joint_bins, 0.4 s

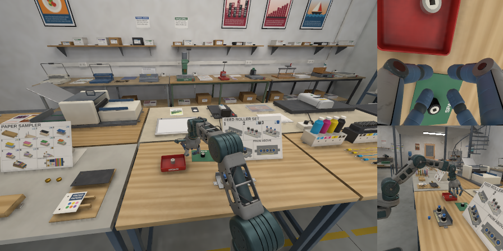R joints 42 -46 42 67 1 52 47, 752 -75 81, 33 1 -95, 68 -69 23, 37, tips 0 -28 157, 29 0 157, 0 28 157, -28 0 157. Torso joints 563. Base. Camera 27 138 701, 84 -24 -49, -27 -96 0

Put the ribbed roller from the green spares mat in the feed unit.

147 140 138 120 114 123 113 59 128 128 128 128 128 128 128 128 128 128 128 128 129 128 128 128
